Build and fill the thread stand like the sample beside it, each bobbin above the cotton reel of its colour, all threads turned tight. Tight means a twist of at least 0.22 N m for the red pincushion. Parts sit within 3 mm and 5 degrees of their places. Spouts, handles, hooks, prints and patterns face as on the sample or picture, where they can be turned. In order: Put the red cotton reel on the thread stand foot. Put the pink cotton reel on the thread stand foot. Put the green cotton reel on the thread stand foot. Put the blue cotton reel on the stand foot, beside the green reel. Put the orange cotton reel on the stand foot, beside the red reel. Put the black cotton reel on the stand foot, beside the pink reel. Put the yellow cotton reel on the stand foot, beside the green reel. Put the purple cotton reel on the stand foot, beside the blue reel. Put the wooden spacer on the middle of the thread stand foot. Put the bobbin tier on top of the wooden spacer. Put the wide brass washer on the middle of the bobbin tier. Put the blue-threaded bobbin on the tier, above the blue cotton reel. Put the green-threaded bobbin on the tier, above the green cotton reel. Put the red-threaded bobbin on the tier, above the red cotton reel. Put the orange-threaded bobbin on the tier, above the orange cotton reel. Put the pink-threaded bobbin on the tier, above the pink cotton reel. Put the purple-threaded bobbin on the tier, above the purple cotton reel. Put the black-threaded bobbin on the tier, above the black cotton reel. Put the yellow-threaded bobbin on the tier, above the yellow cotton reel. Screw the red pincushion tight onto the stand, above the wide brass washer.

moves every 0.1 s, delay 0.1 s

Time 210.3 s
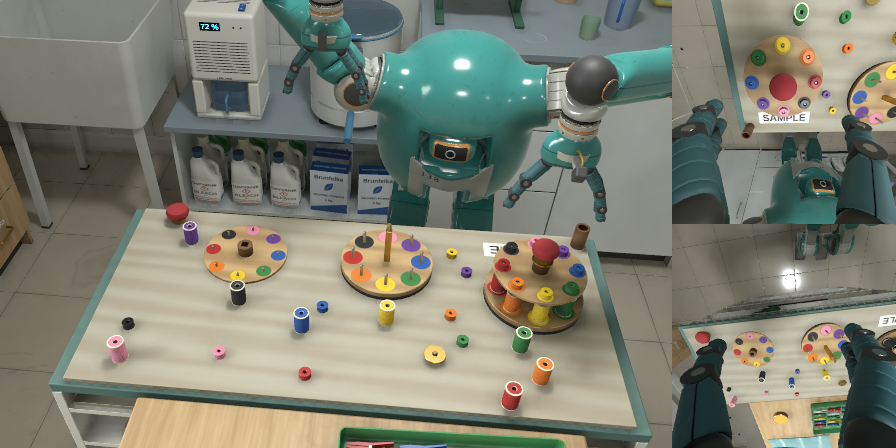C540 R499657531500600500599499486126t500425646i512574647m488574647e467626593 L598676468500600500401500515126t500575645i512426647m488426647e653636514

hold
B502498500
B509492498
B517484496
B524477495
B530472494
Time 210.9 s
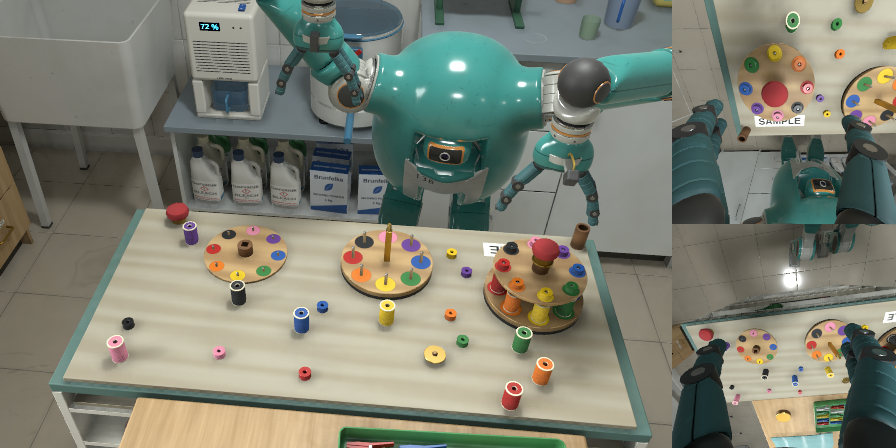C540 R492657526500600499599500485126t500425646i512574647m488574647e460626589 L590676463500600500401500516126t500575645i512426647m488426647e645636508

B534469494
B535468493
B533470493
B529473494
B524478495
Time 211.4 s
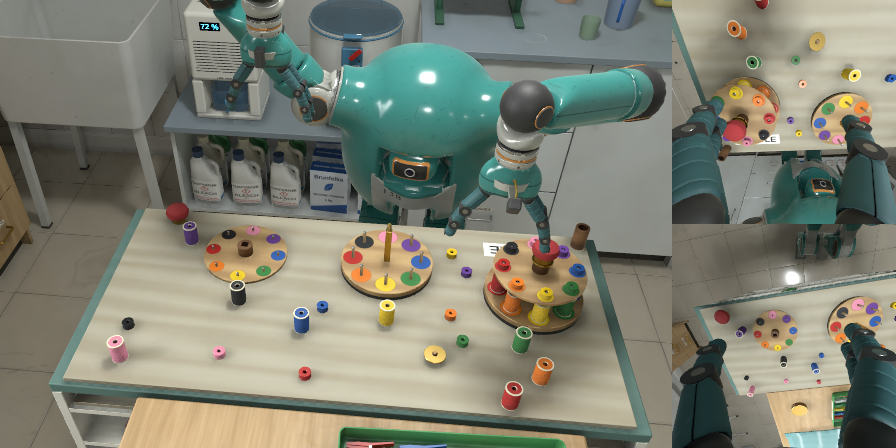C540 R470657513501600500598499482126t500425646i512574647m488574647e441626576 L566676447501600500402501518126t500575645i512426647m488426647e623636491

B517484497
B508492498
hold
hold
hold
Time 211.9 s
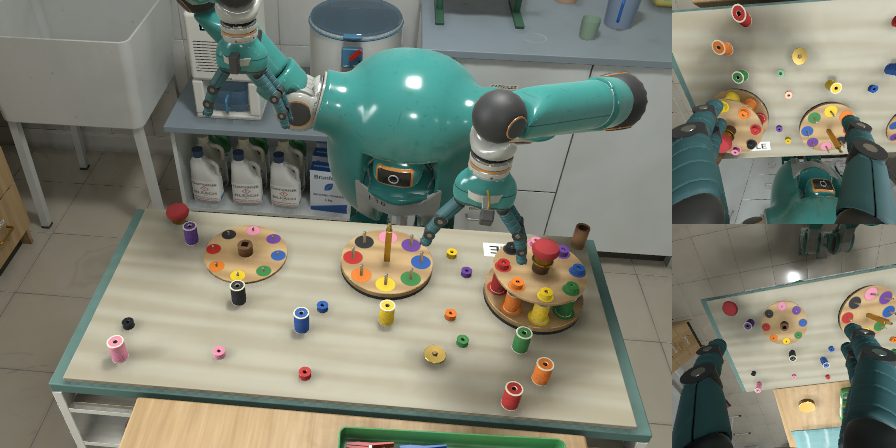C540 R465657510500600500598499482126t500425646i512574647m488574647e435626574 L561676444500600500402500519126t500575645i512426647m488426647e617636487

hold
hold
hold
hold
L501502498t500495500i500505500m500505500
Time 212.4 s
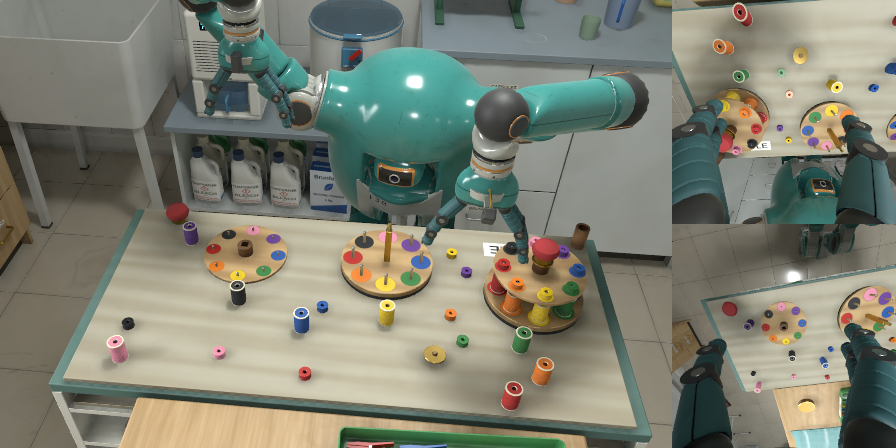C540 R465657510500600500598500482126t500425646i512574647m488574647e435626574 L561676443500600500402500519126t500575645i512426647m488426647e617636487

L502505494t500488500i500512500m500512500
L504509490t500488500i500512500m500512500
L506513486t500490500i500511500m500511500
L508518480t500493500i500511500m500511500
L509521476t500495500i500511500m500511500
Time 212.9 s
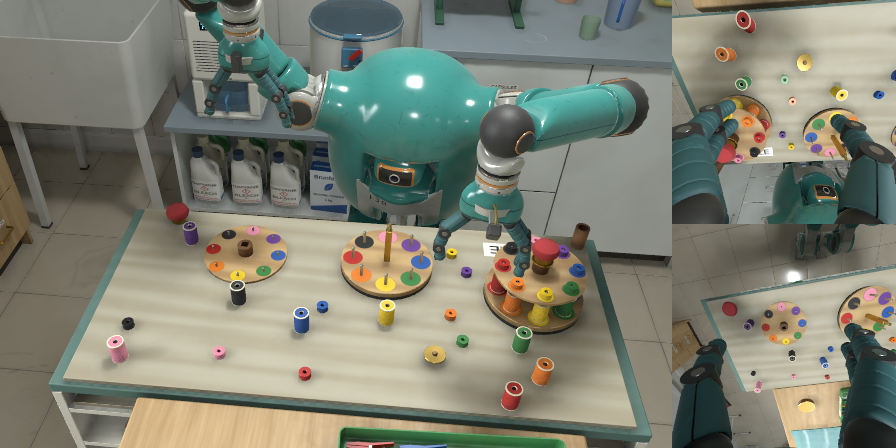C540 R465657510500600500598499482126t500425646i512574647m488574647e435626574 L563681437500600501402500519100t500560646i512443647m488443647e617639485

L510524474500501500500t500495500i500511500m500511500
L510525474t500494500i500511500m500511500
L510525473t500492500i500511500m500511500
L510524473t500492500i500511500m500511500
L511525473499500500500t500491500i500512500m500512500
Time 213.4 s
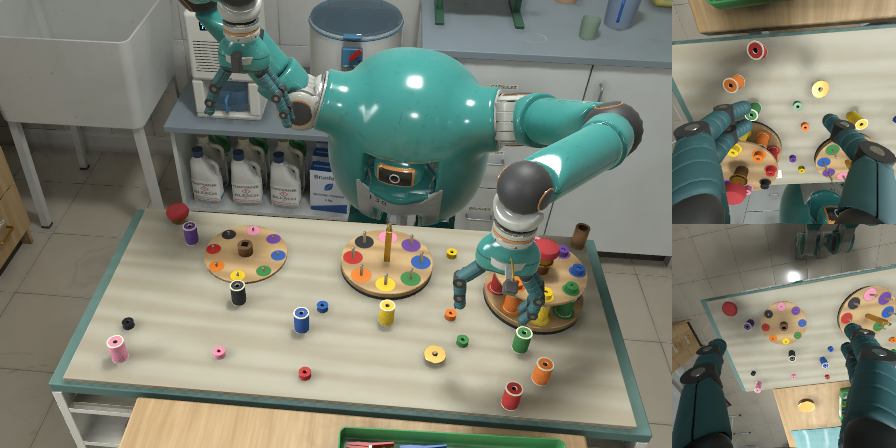C540 R465657510500600500598499482126t500425646i512574647m488574647e435626574 L569695423500600501402500520074t500550646i512459647m488459647e615648479

L510524473t500491500i500512500m500512500
L510523474t500491500i500512500m500512500
L509522476499501500500t500491500i500506500m500506500
L508519480t500489500i500505500m500505500
L506515484t500488500
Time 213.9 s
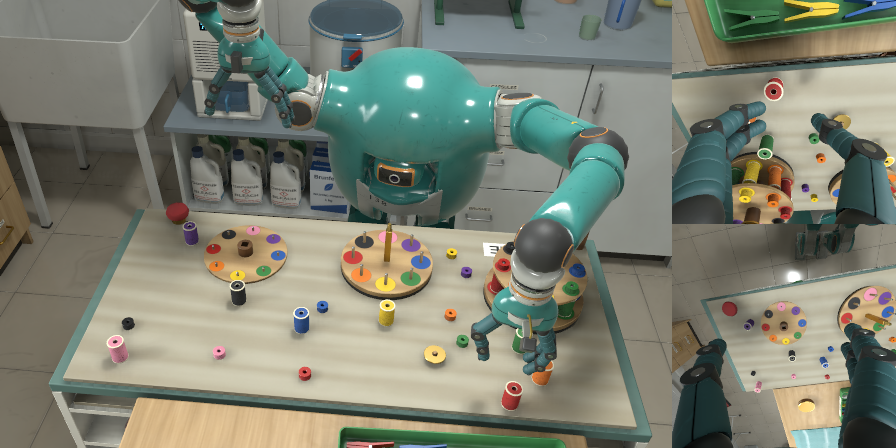C540 R465657510500600500598500482126t500425646i512574647m488574647e435626574 L575707409500600500402500521046t500536646i512473647m488473647e610657474

L504509489t500497499i500504499m500504499
L502506494t500491498i500509498m500509498
L501506497t500497499i500501499m500501499
L501507499t500491498i500504499m500504499
Lt500500501i500496501m500496501
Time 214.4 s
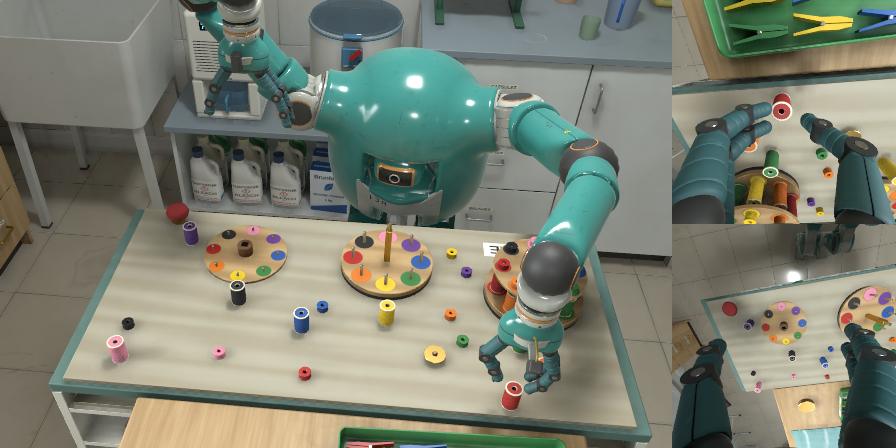C540 R465657510500600500598500482126t500425646i512574647m488574647e435626574 L576712406500600500402500521031t500526645i512478646m488478646e608660473

L500501500i500496501
L500500500500500501500t500502501m500496501
hold
L500501500
L500505500
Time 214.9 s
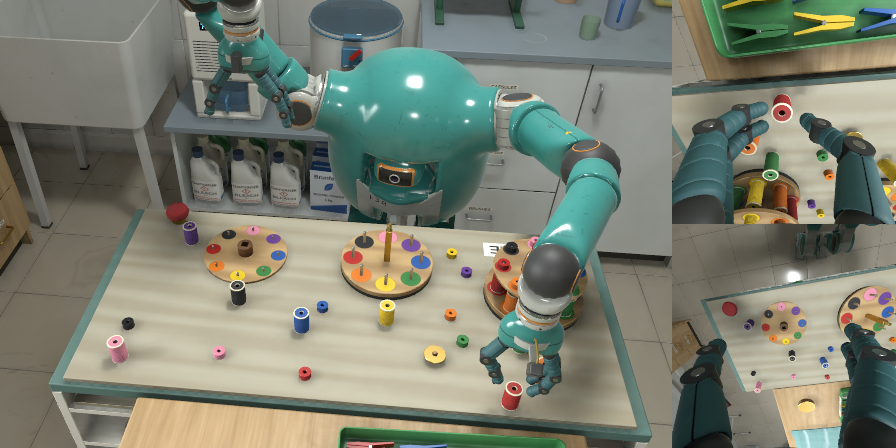C540 R465657510500600500598500482126t500425646i512574647m488574647e435626574 L576712406500600500402500521034t500526645i512475647m488475647e609660473

L500510501t500497500i500503500m500503500
L501512501t500496499i500503499m500503499
L500512500t500497500i500503500m500503500
L500508499t500496500i500505500m500505500e500501500
L500505500t500496500e498498499
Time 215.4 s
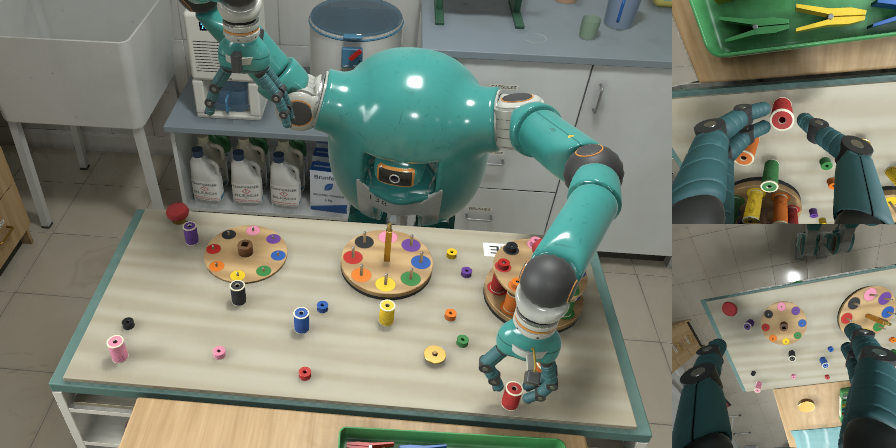C540 R465657510500600500598499482126t500425646i512574647m488574647e435626574 L576718406500600500402500521027t500522645i512478646m488478646e610662473

Lt500496500i500504500m500505500
Lt500499500i500501500m500501500
Lt500491497i500507498m500507498
L500500500t500484493i500512495m500512495
Lt500482492i500514495m500514495
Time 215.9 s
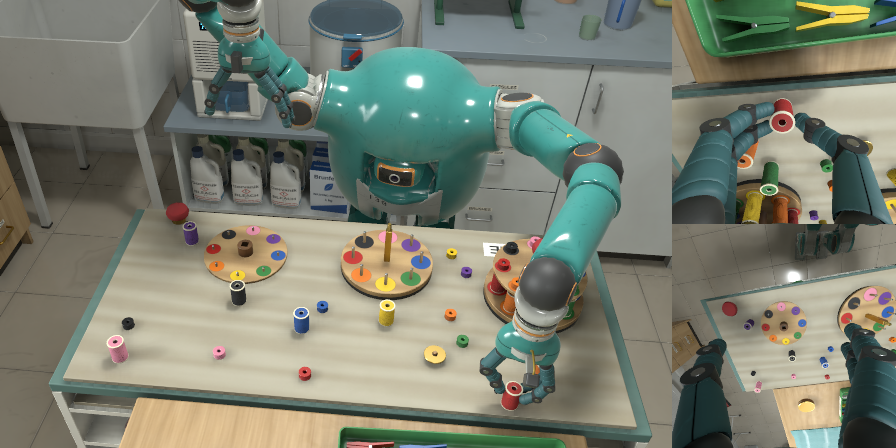C540 R465657510500600500598500482126t500425646i512574647m488574647e435626574 L576718406500600500402500521019t500518645i512482646m488482646e610661473

Lt500483493
L500499501t500485494
L498497503
L494495508500501500500
L487493517500503500500
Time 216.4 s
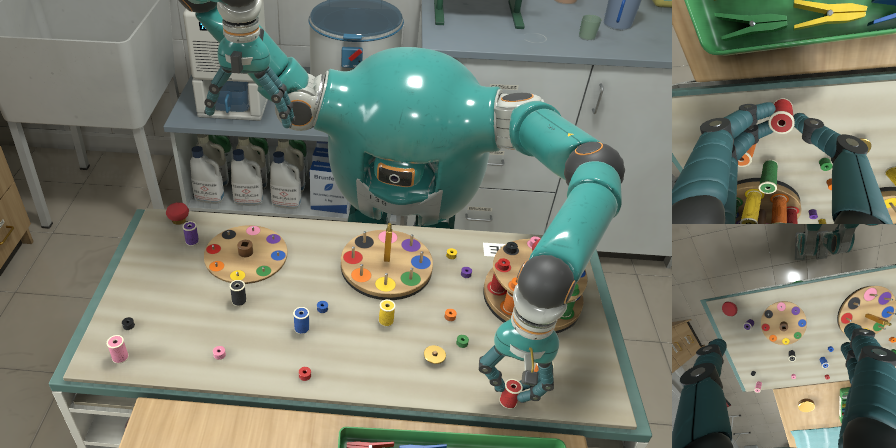C540 R465657510500600500598499482126t500425646i512574647m488574647e435626574 L575717408500600500402500521017t500517644i512482646m488483646e611660473

L481491525500505500500
L475491533501507500500
L471492538501508500500
L469493541500508500500
L469493541500508500500
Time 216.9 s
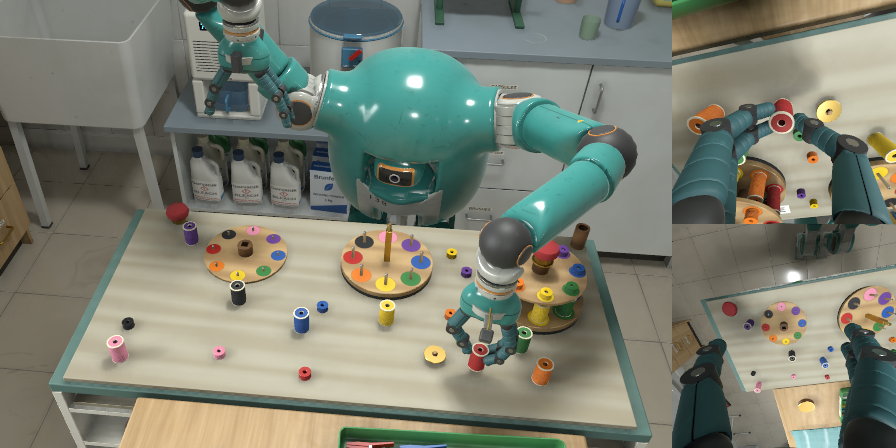C540 R465657510500600500598499482126t500425646i512574647m488574647e435626574 L561713426500600500406500534017t500517644i512482646m488483646e615653476

L469492541501508500500
L469493541501508500500e492488504
L469493541501509500500e490487505
L469493541501509500500e487488504
L469493541500508500500
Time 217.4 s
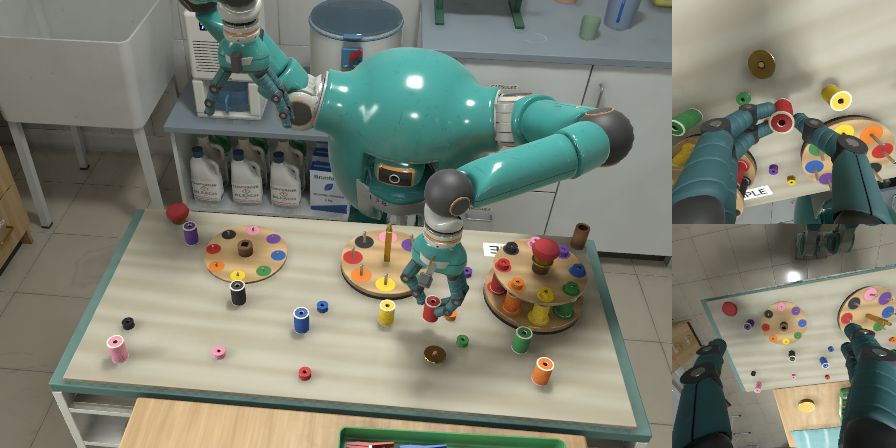C540 R465657510500600500598500482126t500425646i512574647m488574647e435626574 L543709448500600500412500548017t500517644i512482646m488483646e611647479

L469492540500508501500
L469494540501508501500
L469494541501508500500
L469495541500508500500
L469496540500508500500e473490507
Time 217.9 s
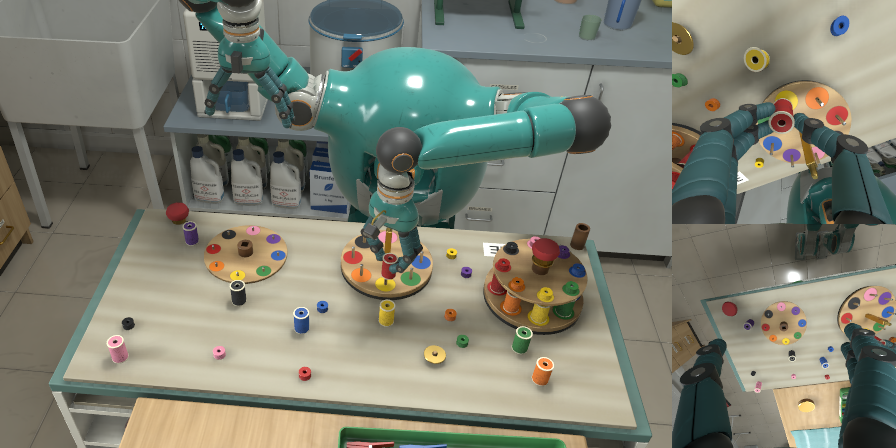C540 R465657510500600500598500482126t500425646i512574647m488574647e435626574 L526705470500600500421500561017t500517644i512482646m488483646e599642480

L472497537501507500500e474491507
L476498531501506500500e477494506
L483499523500505500500
L490500514500503500500
L495502506
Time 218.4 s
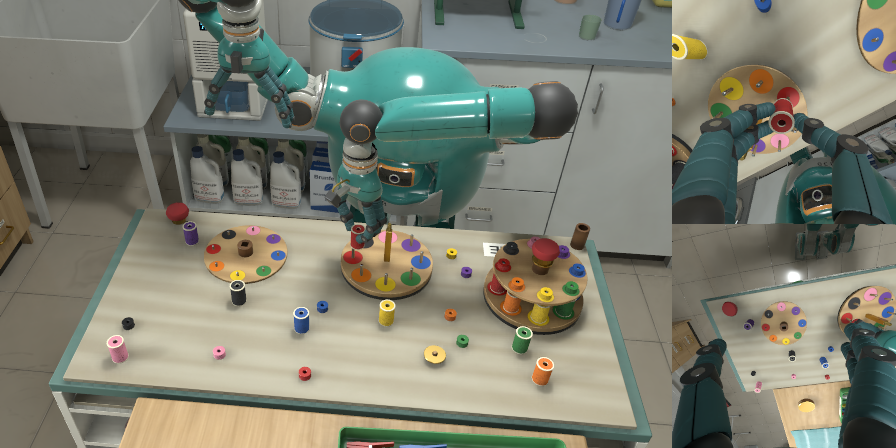C540 R465657510500600500598500482126t500425646i512574647m488574647e435626574 L514704485500600500428500569017t500517644i512482646m488483646e588639483

L498506501
L500506499
L501504500
L501502500
hold
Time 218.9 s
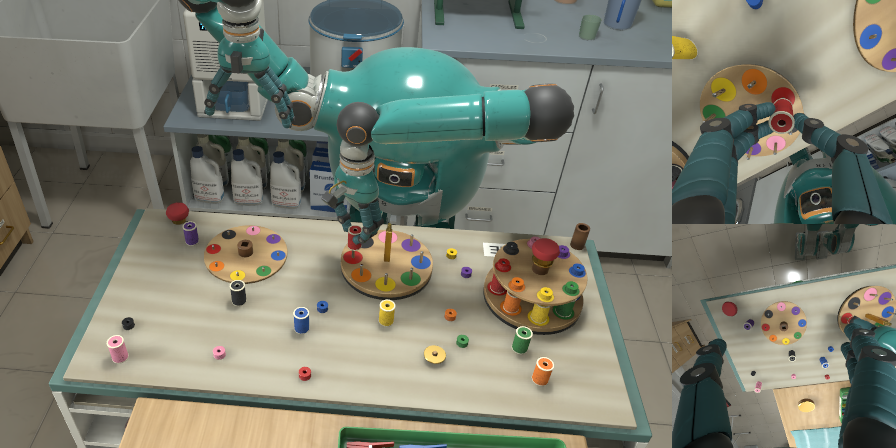C540 R465657510500600500598499482126t500425646i512574647m488574647e435626574 L514706485500600500428500569017t500517644i512482646m488483646e588640483

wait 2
R500500501 L499500500500501500500 B500499502
R500500502500501500500 L498500501 B500498504
R499500504500502500500 L498500501500502500500 B500497508
R499500505500502500500 L497500502500502500500 B499495511
R499500506500503500500 L497500502500503500500 B499494514
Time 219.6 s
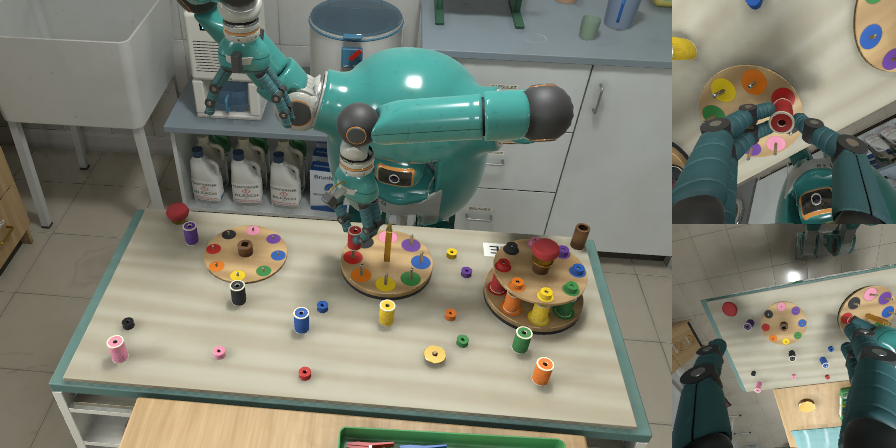C540 R465657510500600500598500482126t500425646i512574647m488574647e434626573 L514706485500600500428500569017t500517644i512482646m488483646e588640484

R498500508500504500500 L496500503500503500500 B500493516
R499500509500504500500 L495500502500504500500t500486495i500512496 B500492518
R499500509500504500500 L495500502500504500500 B500491519
R498500510500504500500 L495500503500504500500 B500490521
R499500510500504500500 L494500503500504500500 B499490522
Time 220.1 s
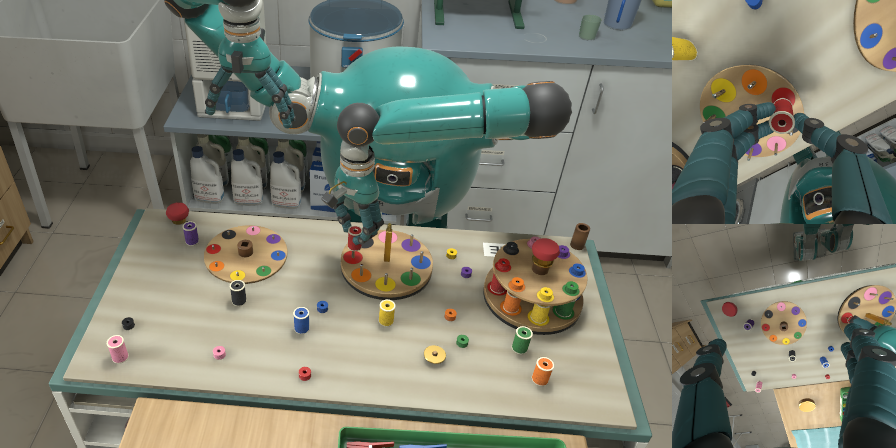C540 R465657510500600499598500481126t500425646i512574647m488574647e428628569 L514706485500600500428500569018t500518645i512483646m488483646e588640488

R499500510500504500500 L494500502500505500500 B499490522
R499500510500504500500 L495500503500505500500t500486495i500511497m500511496 B500490522
R499500509500504500500 L495500503500504500500t500487495 B500490522
R499500508500504500500 L495500502500504500500 B500490520
R499500509500504500500 L496500502500504500500i500510496m500510496 B500491518
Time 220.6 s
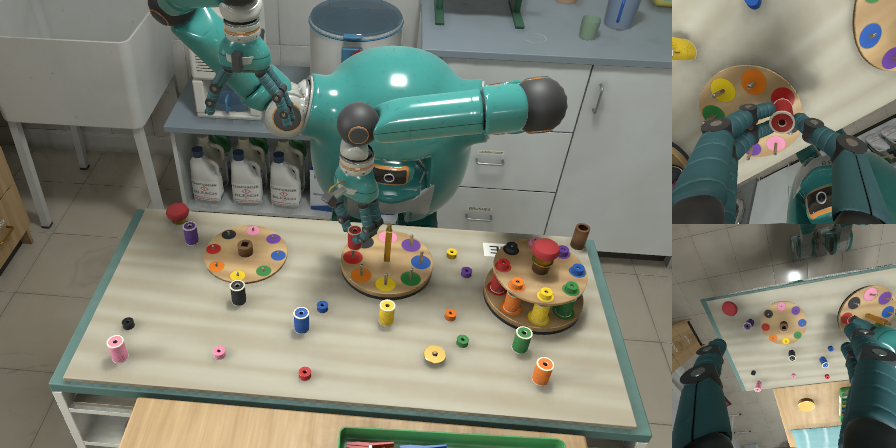C540 R465657510500600499598500482126t500425646i512574647m488574647e422630563 L514707485500600500428500569018t500518645i512483646m488483646e587641493

R499500508501504500500 L496500502500503500500t500488496m500510497 B499493517
R499500506501503500500 L497500501500502500500 B499494515
R500500506500502500500 L498500501500502500500i500509497m500509497 B500495512
R500500504 L498500501500502500500 B500496509
R499500502500501500500 L498500501 B500497506
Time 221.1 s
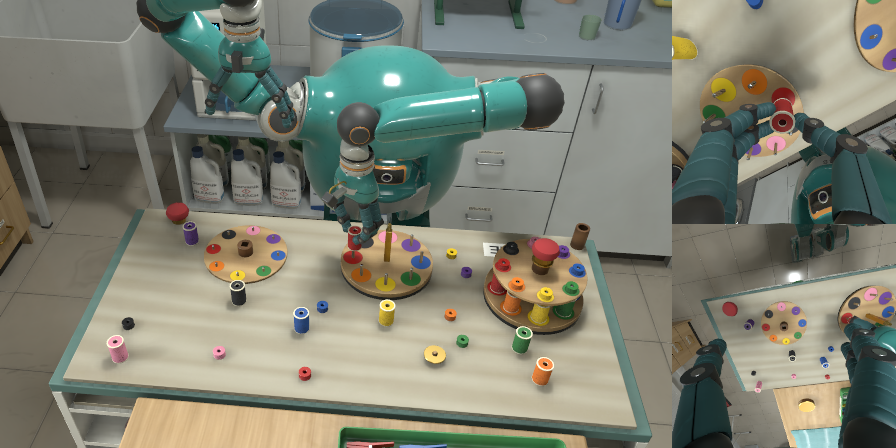C540 R465657510500600499598500482126t500425646i512574647m488574647e418631559 L514707485500600500428500569018t500518645i512483646m488483646e587642495

Lt500489496i500508497m500508497
hold
R501500500
Lt500490496
hold
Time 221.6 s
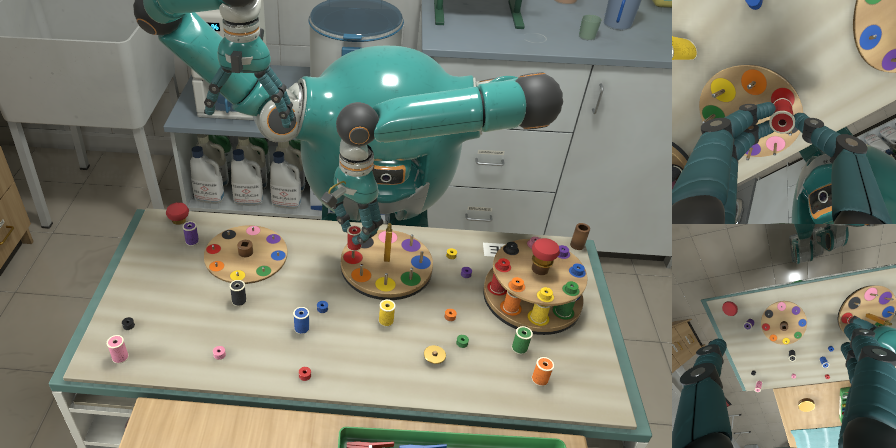C540 R465657510500600500598500482126t500425646i512574647m488574647e418631559 L514706485500600500428500569018t500518645i512483646m488483646e587642496

hold
L499501499
L499502499
L500505499
L500508500
L500512500
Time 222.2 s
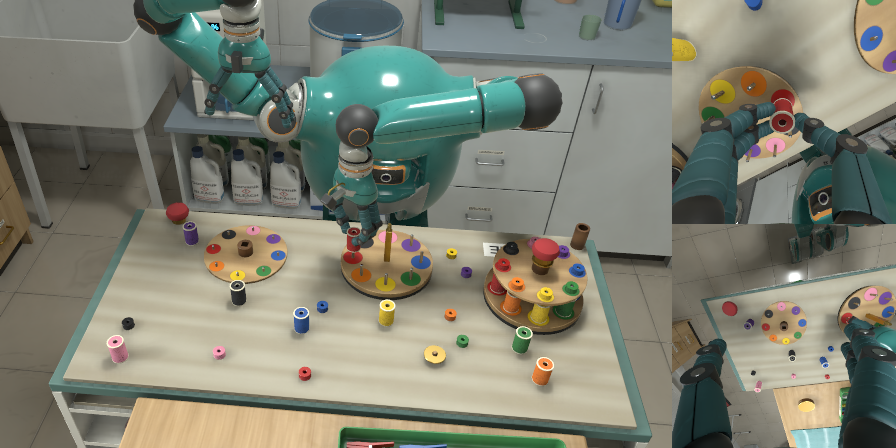C540 R465657510500600500598500482126t500425646i512574647m488574647e418631559 L513708485500600500428500569018t500518645i512483646m488483646e587643495

L500514500t500489495
L500511500
L500507500
Lt500488496i500510497m500510497
L500501500t500487495m500511496
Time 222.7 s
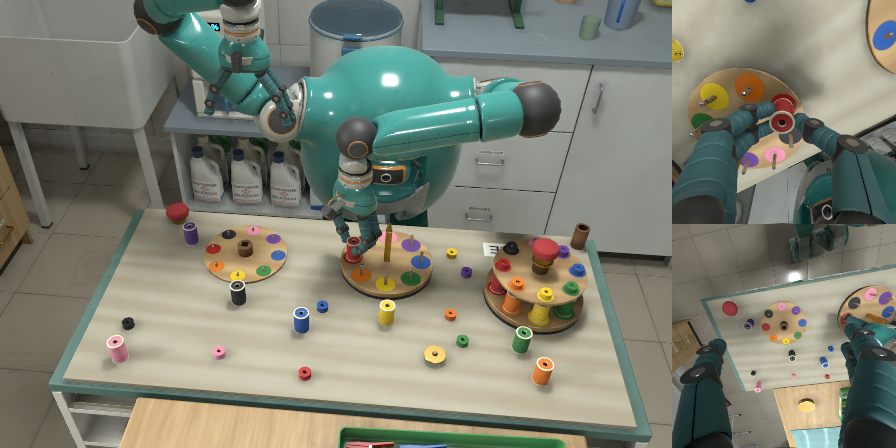C540 R465657510500600500598500482126t500425646i512574647m488574647e418631559 L513714485500600500428500569018t500518644i512482646m488483646e586645494

Lt500486495i500511496
hold
R499500500t500504500i500496500m500496500 Lt500490496i500508497m500508497
R495502500500499500500t500512500i500488500m500488500 L500500500500499500500t500497499i500503499m500503499
R489506500500497500500 Lt500501500i500499500m500499500
R478510499500494500500t500510499i500490499m500490499 Lt500502500i500498500m500498500
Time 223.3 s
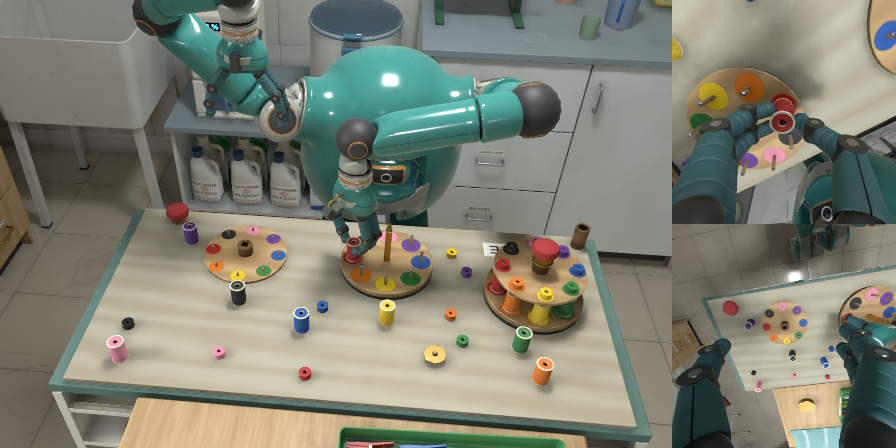C540 R463658510500600499599500484111t500435646i512563647m488563647e415633558 L513714485500600500427500568020t500519645i512482646m488482646e586645494

R468513499500492500500t500507499i500489499m500489499e477525498 Lt500503500i500497500m500497500
R463516499500490500500t500506500i500489500m500489500e478525504 Lt500504500i500496500m500496500
R463517499500490501500t500506500i500488500m500488500e483521512 L500498500t500505500i500494500m500494500
R462518499501489501500t500506500i500487500m500487500e488516518 L500493501
R460518499501489501500t500508500i500488500m500488500e493511523 L500487501
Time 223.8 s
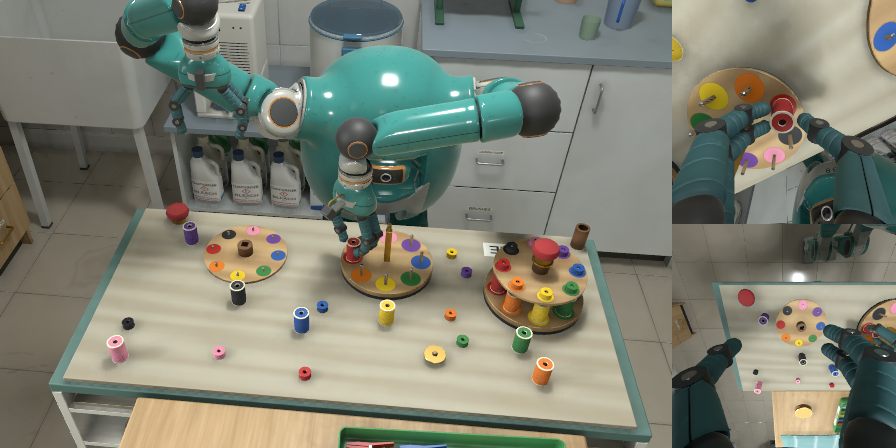C540 R443667509501600500600499502084t500445645i512547647m488547647e405646562 L513712485500600500427500568032t500525645i512476646m488476646e586644494

R460517499500489501500t500508500i500488500m500488500e500503529 L502486499t500501500
R462516499500490501500t500509500i500488500m500488500e505498529 L505489496
R469514497500492501500t500509500i500488500m500488500 L512491491500499500500
R479512492500493501500t500509500i500489500m500489500 L521491484500498500500
R487512483500493500500t500510500i500495500m500495500e492509487 L529492478500496500500
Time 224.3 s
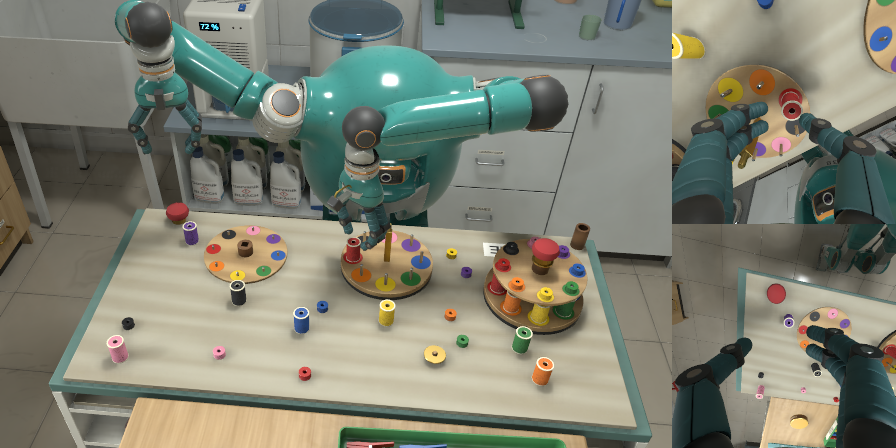C540 R425675507500600500598500520054t500458646i512529647m488529647e405647572 L519706481500600500426500567034t500526645i512475646m488475646e592642495

R493514473500492500500t500512500i500496500m500496500e489513472 L536495474500495500500
R495516464500490501500t500512500e489516462 L539500471500495500500
R495519457500488501500t500502500i500497500m500497500 L541503470500495500500
R494519455500488500500t500508498i500492498m500492498 L540503470500495500500e528505503
R494519457500489500500t500502500i500499500m500499500 L538504472500495500500
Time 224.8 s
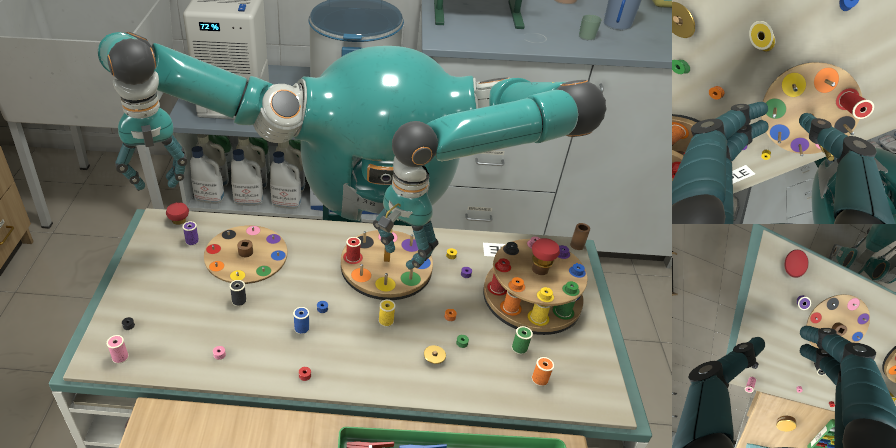C540 R422684487500600500592500538036t500470645i512524646m488524646e399657551 L540706466500600500420499560034t500526645i512474646m488475646e608645496

R494518459500489500500t500508498i500496499m500496499e498527458 L536503474499495500500
R495519457499488500500t500501501i500504501m500504501e503521459 L539504472499495499500
R496519454499487501500e507517461 L541504470500494499500
R495520453500487501500t500498501e511515460 L541505470500494500500
R494520453500487501500e514510462 L541504470500495500500
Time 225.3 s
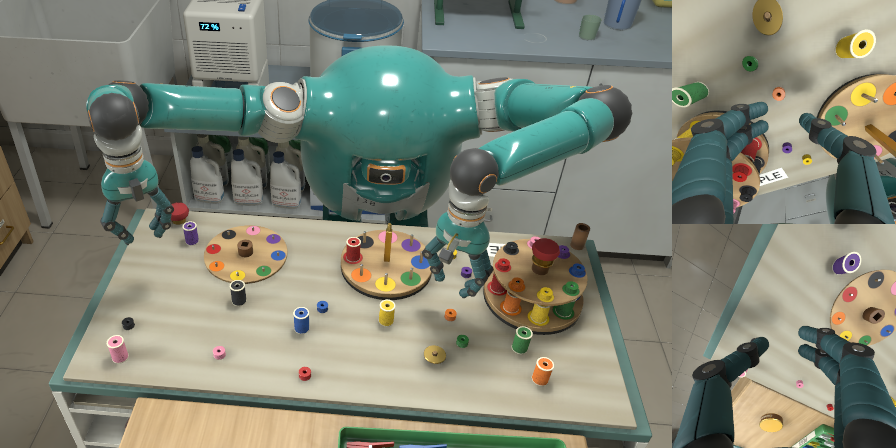C540 R419695463500600501581499559033t500474645i512525647m488525647e402669527 L562708451500600500414500551034t500526645i512474646m488475646e620649498

R494520454499488500500e516506465 L541504470500495500500
R494520454499488500500e518505468 L540504471500494500500
R493520453499487501500e522505466 L536504474499495499500
R493520454499487501500e526504465 L529503478499496499500
R494519459499489500500 L520503485
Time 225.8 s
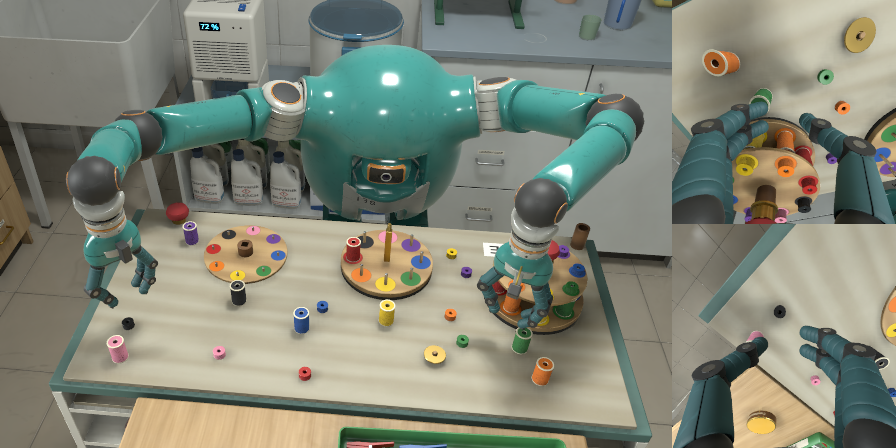C540 R416706437500600501565499576034t500473645i512525647m488525647e414672507 L582710437500600500410500543034t500526645i512474646m488475646e625654498

R495514465499491500500 L512502491500499500500
R496509476499494500500 L505503496
R497507486499496500500 L501506500
R497507494
R499507498
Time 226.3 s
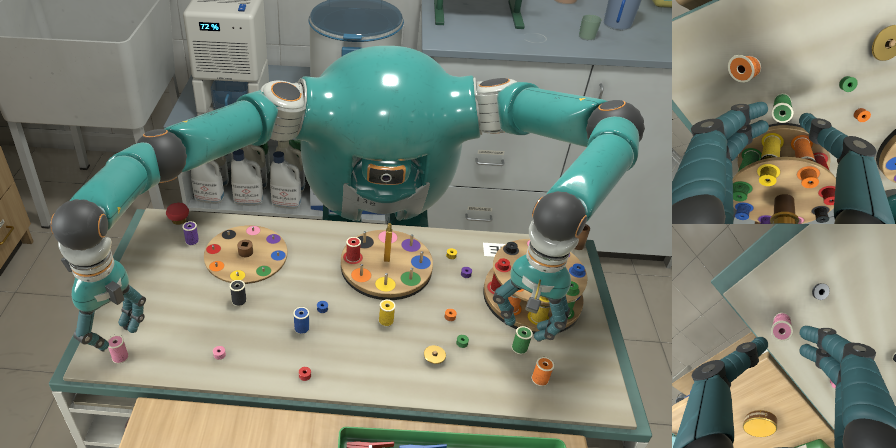C540 R415711426501600500556500583035t500473645i512525647m488525647e425673497 L586712435500600500409500542034t500526645i512474646m488475646e625655497

hold
hold
R499500500 L500500500
R497502501
R495504502
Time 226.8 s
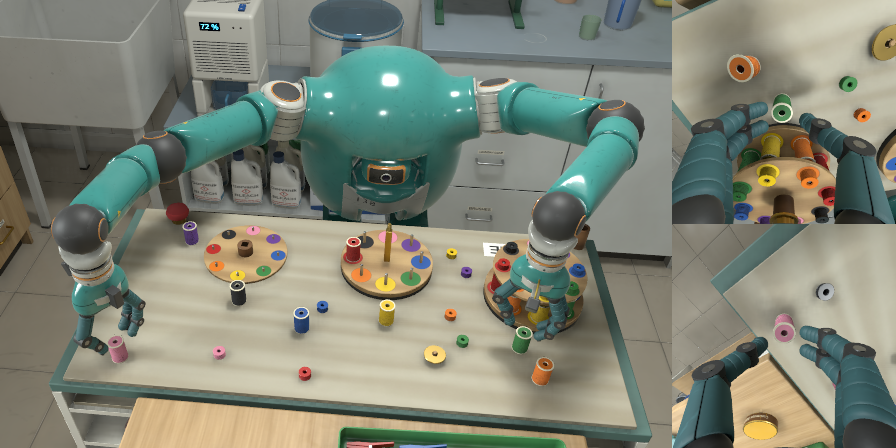C540 R414712426500600500556500583035t500473645i512525647m488525647e424674497 L586712435500600500409500542034t500526645i512474646m488475646e625655497

R496505502
R498507501t500503500i500497500m500497500
R500509500t500504499i500497499m500497499
R500510500t500503500i500497500m500497500
R500508500t500505500i500495500m500495500
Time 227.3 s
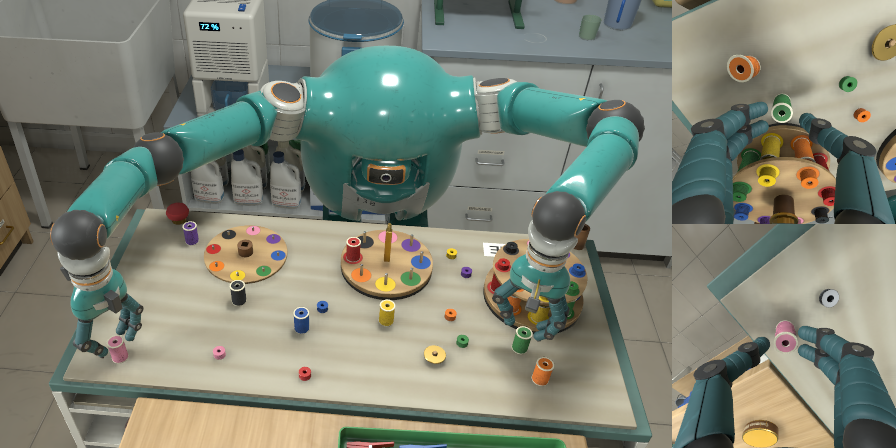C540 R413717426500600500556500583029t500476645i512523646m488523646e422676498 L586712435500600500409500542034t500526645i512474646m488475646e625655497

R500504500
Rt500504500i500496500m500496500
Rt500501500i500499500m500499500
Rt500509497i500494498m500494498
Rt500516494i500488496m500488496
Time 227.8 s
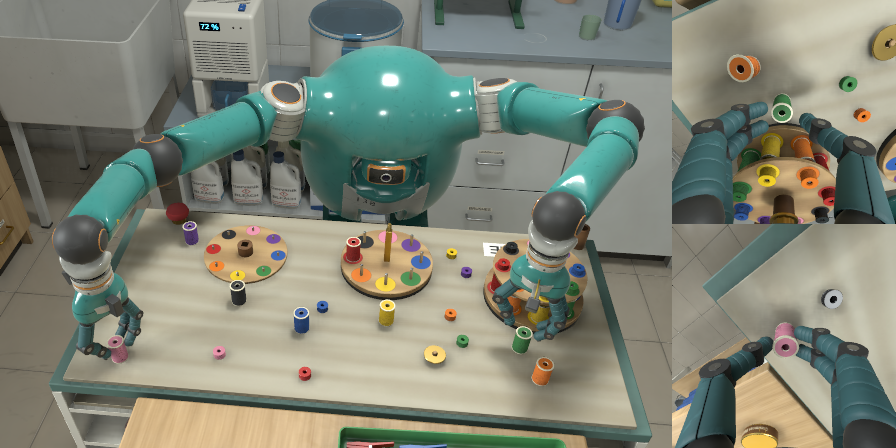C540 R413718426500600500556500583021t500481645i512519646m488519646e422677498 L586712435500600500409500542034t500526645i512474646m488475646e625655497

Rt500518492i500486495m500486495
Rt500516493i500485495
Rt500515494i500486495m500488496
R504497502500499501500t500509497i500491497m500492498
R509494505500498501500
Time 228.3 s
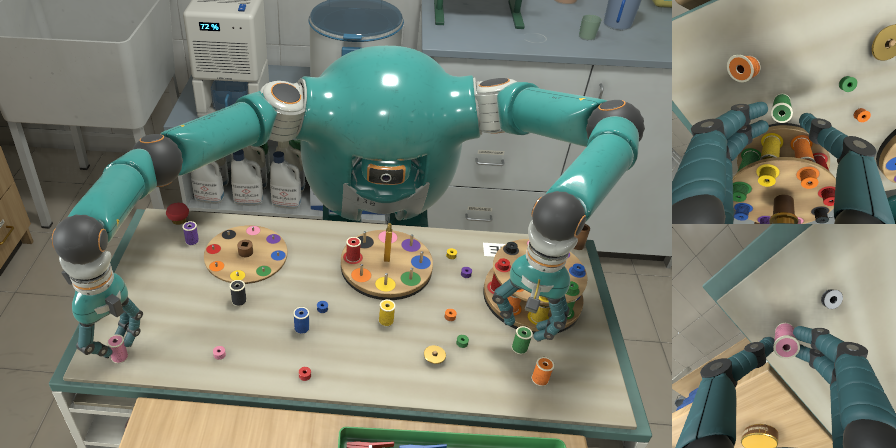C540 R413717426500600500556500583018t500483645i512518646m488517646e421676499 L586712434500600500409500542034t500526645i512474646m488475646e625655497

R518490511500496500500t500509497
R528488517500494499500t500509497m500493498
R536488522500492500500
R542489526501491500500t500511496m500492497
R545489528501490499500t500512496i500490497m500491497
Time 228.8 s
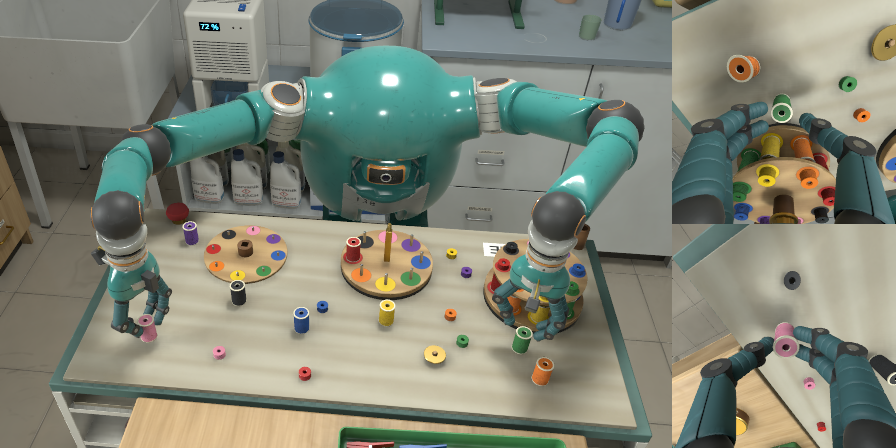C540 R430711437499600500545501589018t500482645i512518646m488517646e414675506 L586712435500600500409500542034t500526645i512474646m488475646e625655497

R546489527500490499500
R546489527500490499500e497491506
R545489527501490499500e500489503
R546490527501490499500e503491499
R547492527500489499500t500510496m500492497
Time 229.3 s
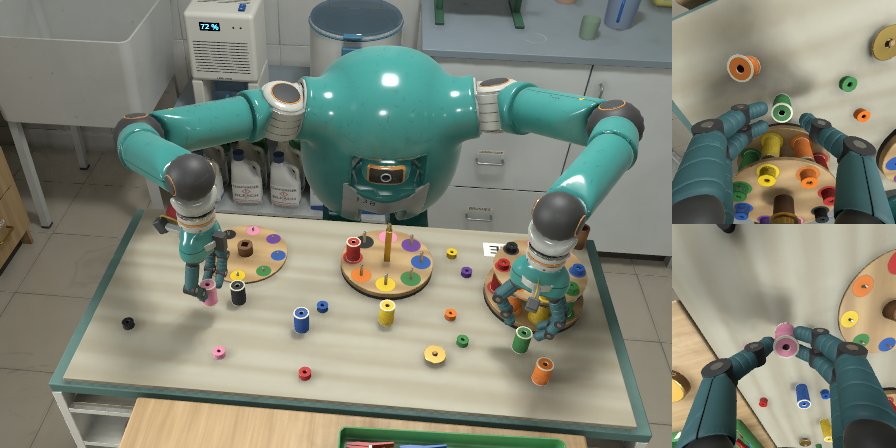C540 R454706452500600500527501596018t500482645i512518646m488517646e413671509 L586712435500600500409500542034t500526645i512474646m488475646e625655497

R546494527500489500500i500491497e508492493
R546494527501490500500e510488492
R546495527501490499500
R546496527501490499500
R546496528500489499500
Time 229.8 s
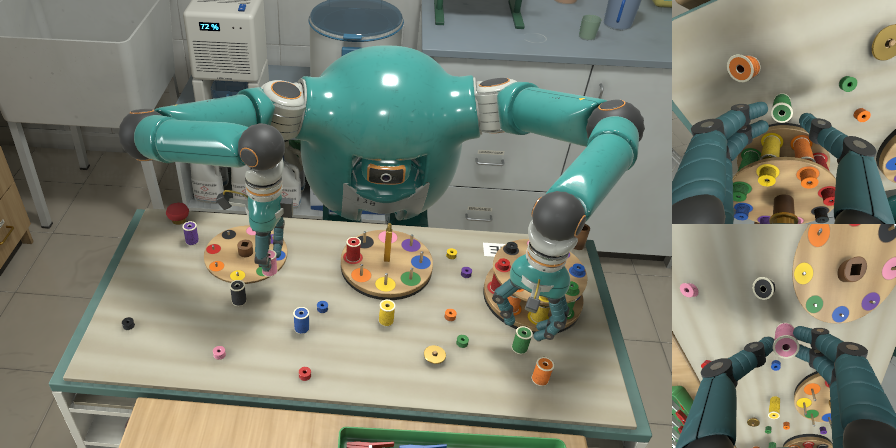C540 R480703467499600500508500600018t500482645i512518646m488517646e419667504 L586712435500600500409500542034t500526645i512474646m488475646e625655497

R547495528500489499500t500508497i500492498m500494498e522488484
R546495527501490500500t500507497i500493498m500495498e525484484
R546496527501490500500i500494498e529487482
R546497528500490499500
R546498528500490499500i500493498
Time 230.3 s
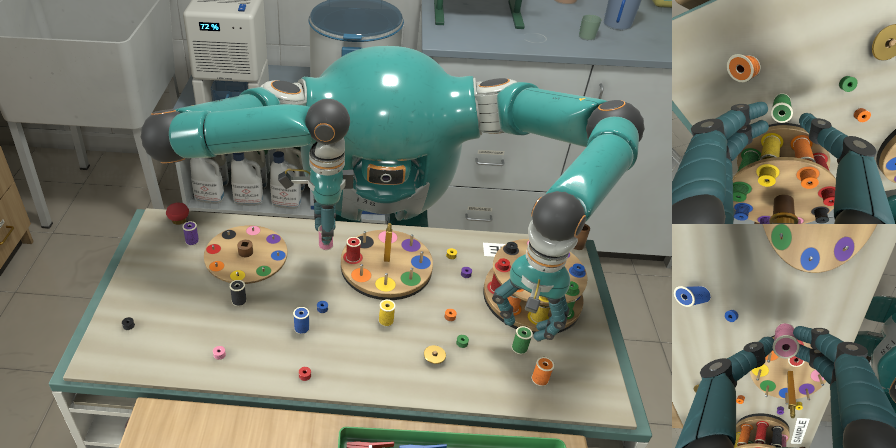C540 R505701483500600500488500599019t500482645i512518646m488517646e434661494 L586712435500600500409500542034t500526645i512474646m488475646e625655497

R546500528500489499500t500509497m500494498
R546502527501490499500i500492497
R542503525501491500500
R535504521500492500500
R525503515500494499500
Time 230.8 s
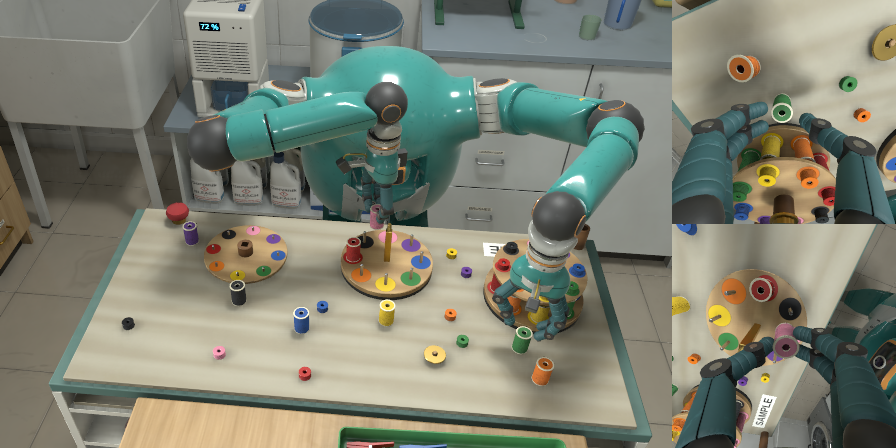C540 R528702497499600500470500595019t500482645i512518646m488517646e456658486 L586712434500600500409500542034t500526645i512474646m488475646e625655497

R515503509500497499500
R507504504
R502506501
R500506500
R500504499
